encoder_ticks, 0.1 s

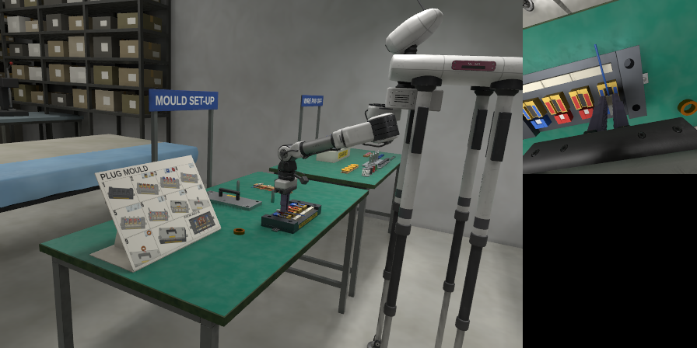R joints -95 98 109 115 91 69 -7, 574 282 69, 0 0 -100, 21 98 0, 11. Torso joints 684. Base. Camera 268 1665 523, 28 -94 -22, -95 -29 6
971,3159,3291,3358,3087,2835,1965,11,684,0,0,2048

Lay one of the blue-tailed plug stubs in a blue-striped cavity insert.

971,3156,3295,3359,3091,2832,1964,0,684,0,0,2048
